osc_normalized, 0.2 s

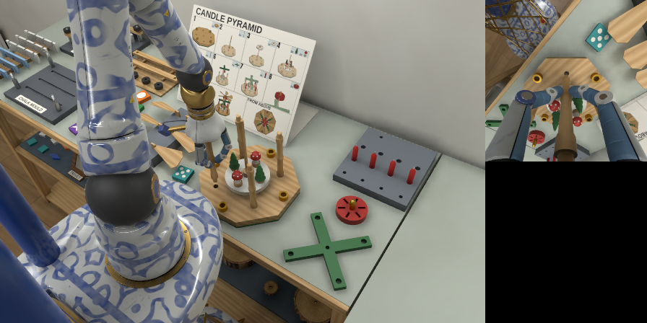R 348 101 124, 0 -1 -100, 96 28 -1, 11, tips 0 -13 145, 11 7 145, -12 7 145. Base. Camera -153 -446 879, 52 46 -72, 60 -80 -8

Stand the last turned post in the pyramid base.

[0.004, 0.003, -0.011, 0.000, 0.000, 0.000, 1.00, 0.000, 0.000, 0.000, 0.000, 0.000, 0.000, 0.000, 0.000, 0.000, 0.000, 0.000, 0.000]
